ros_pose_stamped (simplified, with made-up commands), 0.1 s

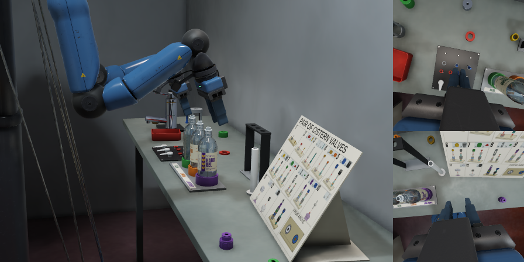R 485 -250 1091, 34 2 -94, 7 -100 0, 32. L 546 363 993, 35 0 -94, 0 -100 0, 6. Base. Camera 49 -1604 1383, 26 94 -23, 97 -26 2
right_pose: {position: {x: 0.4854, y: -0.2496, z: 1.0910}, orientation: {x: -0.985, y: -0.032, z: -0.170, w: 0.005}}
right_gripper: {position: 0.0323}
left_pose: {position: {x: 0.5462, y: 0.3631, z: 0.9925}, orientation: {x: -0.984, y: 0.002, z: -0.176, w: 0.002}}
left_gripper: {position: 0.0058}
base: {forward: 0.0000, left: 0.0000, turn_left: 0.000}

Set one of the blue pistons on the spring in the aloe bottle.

right_pose: {position: {x: 0.4855, y: -0.2497, z: 1.0910}, orientation: {x: -0.985, y: -0.032, z: -0.170, w: 0.005}}
left_pose: {position: {x: 0.5397, y: 0.3203, z: 1.0172}, orientation: {x: -0.984, y: 0.002, z: -0.176, w: 0.000}}
left_gripper: {position: 0.0003}
